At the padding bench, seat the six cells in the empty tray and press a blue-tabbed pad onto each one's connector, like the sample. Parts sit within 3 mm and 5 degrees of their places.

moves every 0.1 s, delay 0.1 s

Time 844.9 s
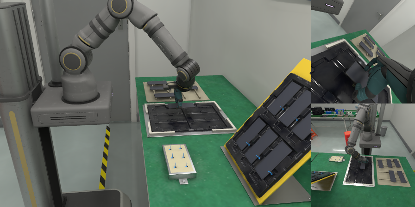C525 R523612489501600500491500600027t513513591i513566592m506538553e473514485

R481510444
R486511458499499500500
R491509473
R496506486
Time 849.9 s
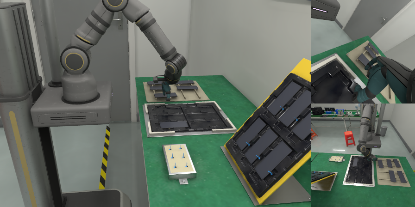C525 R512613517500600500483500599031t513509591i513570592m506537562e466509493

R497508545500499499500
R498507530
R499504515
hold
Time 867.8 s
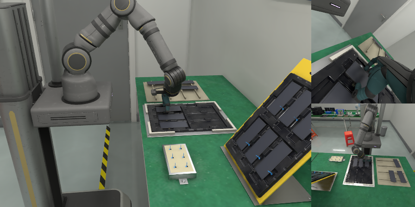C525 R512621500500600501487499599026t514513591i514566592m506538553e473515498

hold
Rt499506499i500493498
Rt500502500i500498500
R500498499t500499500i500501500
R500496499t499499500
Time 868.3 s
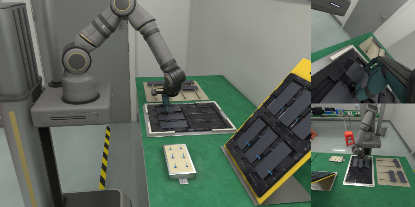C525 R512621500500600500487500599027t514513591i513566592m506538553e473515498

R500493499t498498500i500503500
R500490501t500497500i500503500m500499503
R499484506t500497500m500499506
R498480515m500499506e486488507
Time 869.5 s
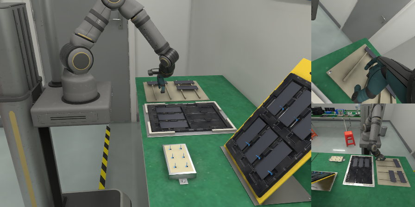C525 R507612537500600500484500599031t513509591i513570592m506536562e461508507

R489501574501498500500
R490501572501498500500
R490504567501498500500
R491507559
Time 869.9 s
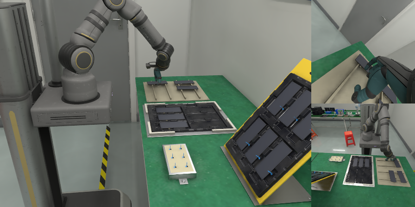C525 R503613563500600500481500598031t513509591i513570592m506536562e459511516

R494508544
R496506529501499500500e499511515
R499503514
hold
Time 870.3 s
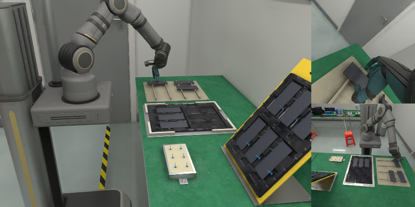C525 R500615578499600500480500598031t513509591i513570592m506536562e459516523

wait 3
R500500499
hold
hold
R500505498499500499500
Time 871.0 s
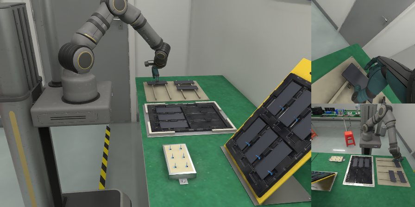C525 R500616579500600501480499598031t513509591i513570592m506536562e459517524

R500510498
R500511498
R500508499
R499504499
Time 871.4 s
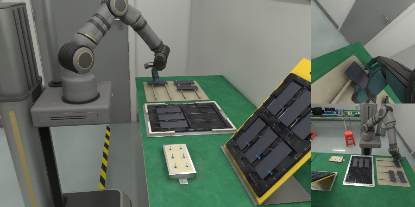C525 R500619579500600500480500598031t513509591i513570592m506536562e459518524

R498502499
R498500498
hold
hold
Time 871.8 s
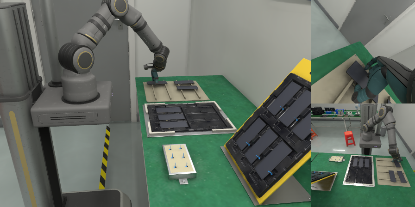C525 R500620579500600500480500598031t513509591i513570592m506536562e460518525

hold
Rt500502499i500498499
Rt500504499i500495499
hold
Rt500505500i500495500
R501499499t500501500i500499500
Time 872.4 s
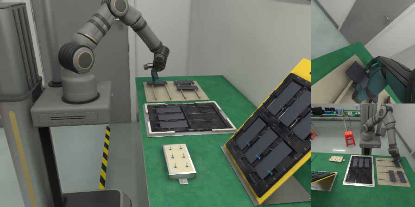C525 R499619579500600500480500598027t513512590i513567591m506536562e460518524

Rt500504500i500497500m500500499
Ri500497499m500500498
Ri500496499m500500497
Rt500504499
Ri501495499m500500498
Rt501505499m500500498
hold
Rt500506499i501493499m500500498
hold
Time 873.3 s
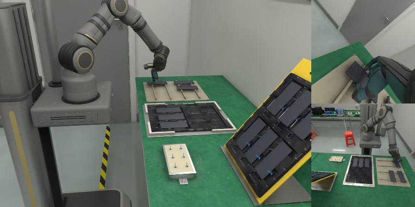C525 R500619578500600500480500598026t513513591i513566591m506536557e460518524

R500499500t500508498i501492498m500500498
R500495500
R500491499i501491498m500500498
R503484494
R508481487500501500500
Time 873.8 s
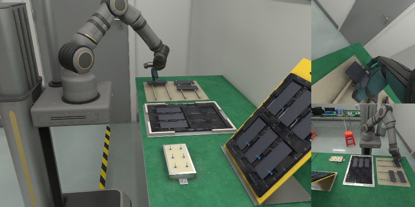C525 R500617579500600500480500598026t514513591i513567592m506536555e459517524

R516483475m500501498
R523488463
R531493451500502500500
R535497444e515501485
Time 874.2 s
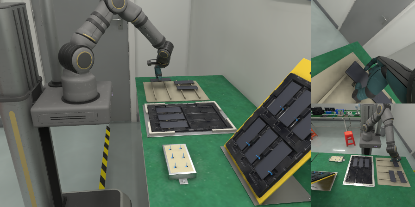C525 R505612569501600500481500598026t514513591i513567592m506537553e459514520

R537499440500502500500e518505486
R538500439500502500500
R539499439500503500500
R538500439
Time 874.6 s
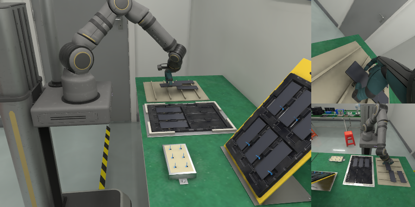C525 R519612549501600500483500599026t514513591i513567592m506537553e465515515

R538500439500502500500
R538500439500502500500
R538500439500502500500e526521481
R537502440500502500500
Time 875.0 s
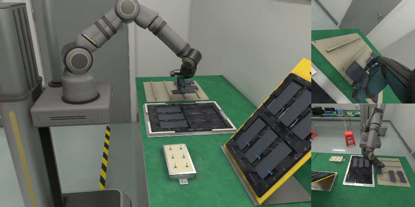C525 R532612528500600500486500599026t514513591i513567592m506537553e474520507

R534506444500502500500
R530510451500502500500
R523511463
R515510476
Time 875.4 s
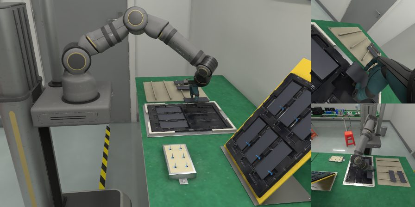C525 R544614509500600500488500599026t514513591i513567592m506537553e483529500

R508506488
R503502495500501500500
hold
hold
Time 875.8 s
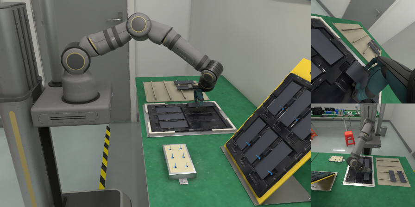C525 R547616504500600500489500599026t514513591i513567592m506537553e486534496

hold
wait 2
R500505500500498499500
R500511499500497499500
R500513499
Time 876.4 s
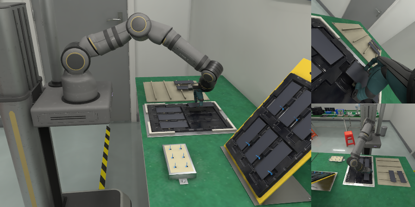C525 R547617504500600500488500599026t514513591i513567592m506537553e486534496

R500510499
R500506500
R500504500
hold
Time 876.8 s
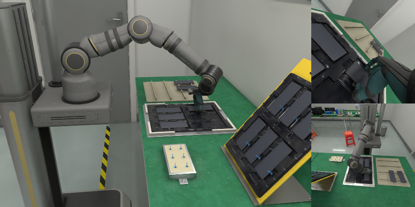C525 R547621504501600500487500599026t514513591i513567592m506537553e487536496

hold
hold
R500499499t499506499i501493498
R500498499t499502500i500497500
R500497499t500499500i500501500
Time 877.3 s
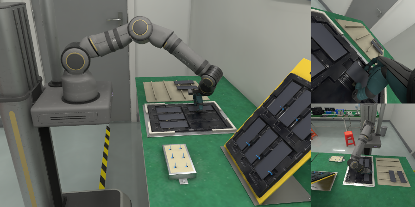C525 R547621504501600500487500599026t514513591i513567592m506537553e487536496

R500495499t499499500i500502500
R500493500t500498500i500503500
R500490501t500497500m500499503
R499485506t500497500m500500505
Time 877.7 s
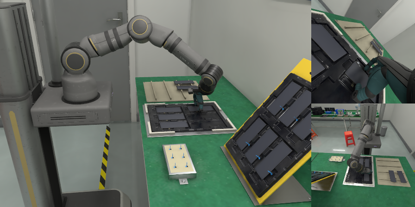C525 R547620504501600500487500599028t513512591i513568592m506537553e487536495

R498481512m500500506e494490510
R497481526m500500505
R495487540500501501500t500499500m499500505
R493492553
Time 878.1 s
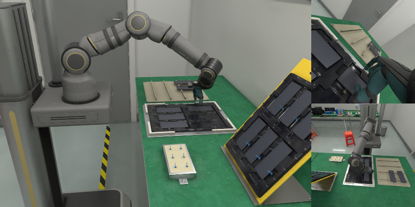C525 R546614508501600500487500599031t513510591i513569592m506537559e485532498

R491497560500502500500
R491499564500502500500m500500501
R491500565500502500500
R492500566500502500500e489501527
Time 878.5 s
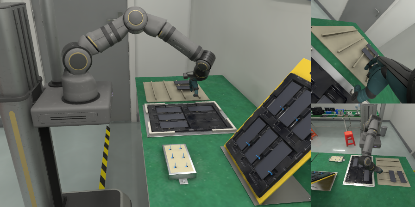C525 R544612528500600500489500599032t513509591i513569592m505537562e481529506

R491501565500502500500e490504527
R492504560500502500500e492508525
R493507552e494509519
R495507539501501499500e496509515
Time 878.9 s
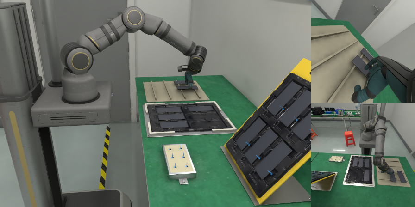C525 R541613551500600499491501600032t513509591i513569592m505537562e477530515

R496506525
R498504512
hold
hold
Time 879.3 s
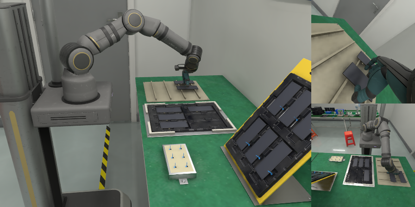C525 R539616562501600500492500600032t513509591i513569592m505537562e476533520

hold
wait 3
R495505499500501501500
R491510498
R492511498
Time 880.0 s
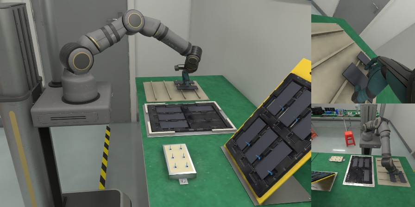C525 R539616562501600500492500600032t513509591i513569592m505537562e476533520

R496508499
R499504499
hold
hold
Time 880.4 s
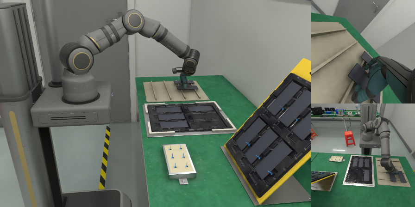C525 R537619562500600500493500600032t513509591i513569592m505537562e476533520

hold
Rt500505499i500496499
hold
hold
R500499499t500501500i500499500
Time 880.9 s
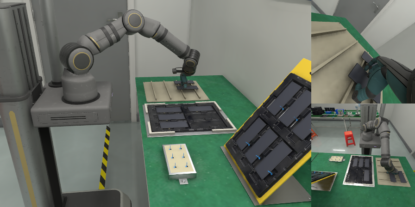C525 R537619562500600500493500600027t513512590i513567591m505537562e476533520

Rt500503500i500496500m500500499
Rm500500498
Rt500504499m500500497
Ri501496499
Rm500500498
Ri501495498m500500498
Rt500505499i500494498
Ri500493498m500500498
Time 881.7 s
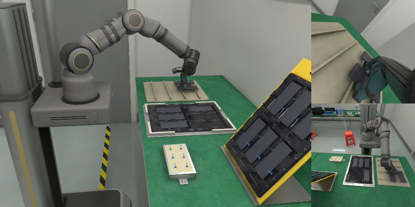C525 R537619562500600500493500600026t513513591i513567591m505537559e476533520

hold
Rt500507499i501492498m500500498
R500497500
R500493500t500508499i501490498m500500498
R503487498500502500500t501509498
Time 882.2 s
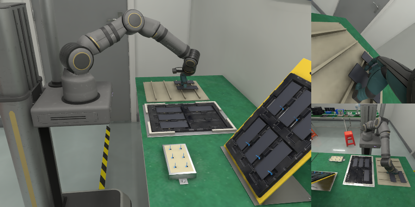C525 R536619562500600500493500600026t513513591i513567591m505537556e476533520

R506482494500507500500
R514481488500517500500t501510497i502490497m500501498
R523485481500528500500
R530490473500539500500
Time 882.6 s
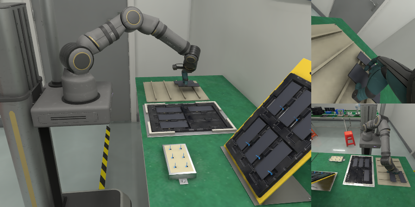C525 R539614561500600500501500600026t514513591i513567592m505537554e475529519

R534496466500548500500e492488499
R535498461500553500500e490489503
R533499459500556499500e489492507
R529499458500556499500e488495511
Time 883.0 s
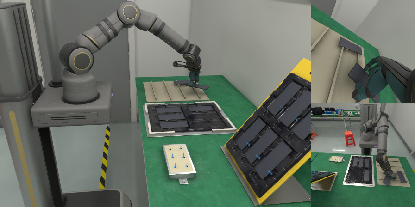C525 R550612550499600500552501586026t514514591i514567592m505538553e472525518

R525500457500557499500e487503519
R521500456500556500500e486513529
R518500455499556500500e485526539
R513499454499556499500e485540544
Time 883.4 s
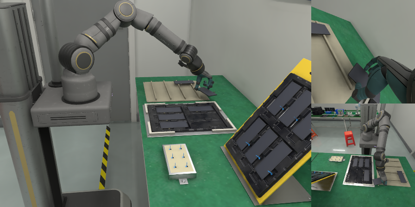C525 R559612535499600501594501533026t514514591i514567592m505538553e468525524

R510498453499557499500
R506498452499557499500
R502498451499557499500
R497499449498557500500
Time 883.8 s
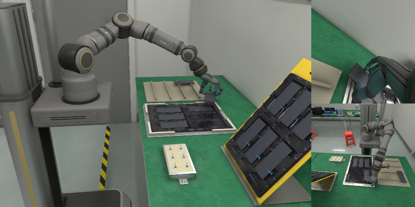C525 R563612519499600501594501466026t514514591i514567592m505538553e465540537

R492501448498557500500
R489504449499554500500e522534488
R488508452499549500500e522528483
R488511461499540500500
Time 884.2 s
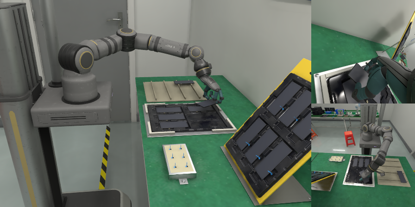C525 R561612501500600500551500414026t514514591i514567592m505538553e469555537

R491511472499529500500
R494508483500517500500
R497504492500508500500
hold
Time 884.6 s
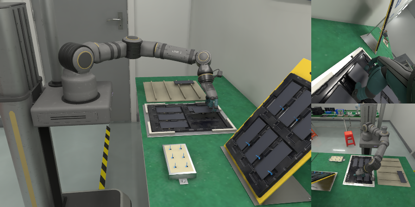C525 R558616490500600500514500401026t514514591i514567592m505538553e475561532

hold
hold
R500499499
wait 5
R500506500
R500511500501500500500
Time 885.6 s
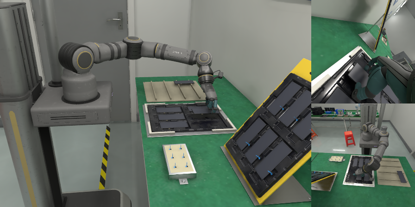C525 R558616489500600499511500401026t514514591i514567592m505538553e476561531

R500513499t499509498
R500511499
R500507499
hold
